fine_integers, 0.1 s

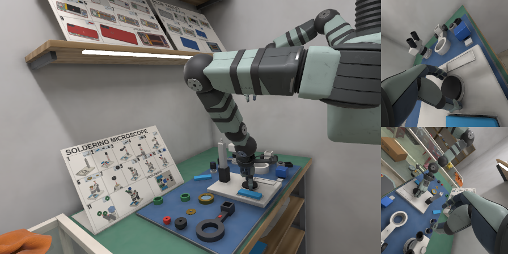R 471 -236 345, 0 0 -100, 9 100 0, 27, tips 13 12 104, 13 66 105, 5 36 62, -8 34 55. L 396 -23 46, 2 -1 -100, -50 87 -2, 67, tips 13 1 105, 20 -78 105, 6 -79 105, -8 -34 55. Base. Camera 41 677 420, 65 -74 -18, -76 -65 -11
47070,-23587,34484,-1374,-31363,-64,2673,1256,1194,10432,1287,6623,10537,518,3631,6233,-808,3395,5535,39601,-2306,4568,-8053,30240,-213,6667,1258,60,10462,2048,-7821,10534,560,-7914,10546,-848,-3367,5501,0,0,0

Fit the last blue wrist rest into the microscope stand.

47083,-23578,34480,-1374,-31364,-60,2718,1271,1186,10433,1291,6623,10535,520,3632,6244,-810,3394,5545,39616,-2213,5304,-8053,30239,-213,5890,1258,-440,10462,1948,-7321,10534,559,-7414,10546,-846,-3366,5511,7,-3,-1
